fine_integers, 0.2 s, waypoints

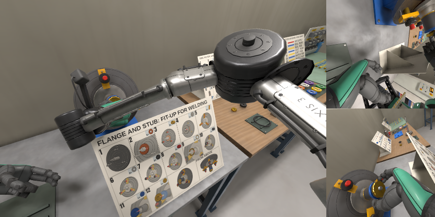R 523 85 252, 84 32 -43, 28 -95 -17, 59, tips 15 10 124, 24 84 125, 6 84 126, -10 40 66, -22 39 59. L 324 276 163, -48 -88 7, -46 31 83, 75, tips 15 -2 124, 23 -92 126, 6 -91 125, -10 -40 66, -22 -39 60. Base. Head -10 36. Camera 104 -15 544, 77 -14 -62, -17 -99 1
52290,8456,25188,-24207,-2112,-14820,5931,1467,959,12423,2412,8370,12543,582,8408,12553,-986,3992,6612,-2171,3923,5937,32383,27562,16344,12906,-7764,674,7463,1510,-191,12436,2342,-9158,12576,640,-9149,12519,-1001,-3989,6595,-2168,-3872,5984,0,0,0,-1681,6286

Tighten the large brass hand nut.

52300,8483,25150,-24201,-2066,-14802,4522,1467,1859,12423,2412,7570,12543,582,7508,12553,-988,4003,6563,-2154,3924,5949,32337,27559,16390,12907,-7764,674,7474,1523,-248,12425,2432,-9190,12573,642,-9246,12518,-1003,-3996,6605,-2146,-3977,5855,10,4,-4,-1648,6289
